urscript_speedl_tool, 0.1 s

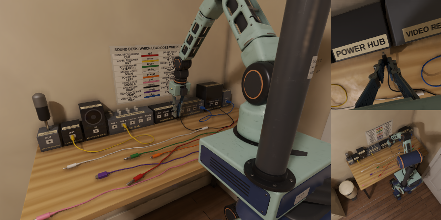R 55 378 923, -8 98 15, 88 0 47, 12. Base. Camera 437, -1 36 93, 100 2 0

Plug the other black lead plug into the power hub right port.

speedl(in_tool([0.036, 0.004, 0.005, 0.00, 0.00, 0.00]), a=5)
rq_move(244)
set_base([0.000, 0.000, 0.00])
